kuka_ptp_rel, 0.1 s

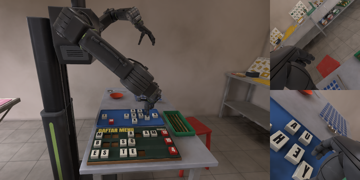R joints 54 25 -97 83 80 -32 -35, 422 14 47, 0 0 -100, 6 100 0, 51, tips 13 7 105, 20 71 105, 5 71 106, -8 34 56, -18 33 50. L joints 147 60 -127 135 83 -69 73, 429 203 470, 0 0 -100, -100 0 0, 81, tips 13 10 103, 18 -89 104, 3 -90 105, -11 -90 102, -24 -88 86. Torso joints 831. Base. Camera 241 -796 482, 11 94 -32, 99 -11 3

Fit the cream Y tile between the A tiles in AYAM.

R: PTP_REL {A1 -0.35, A2 -0.31, A3 0.05, A4 -0.96, A5 1.09, A6 0.04, A7 -1.84}
R: GRIP(48.3)
R: SET_thumb({thumb_x 0.0, thumb_y 2.5, thumb_z 0.0})
R: SET_index({index_x 0.0, index_y -1.7, index_z 0.1})
R: SET_middle({middle_x 0.0, middle_y -2.6, middle_z 0.0})
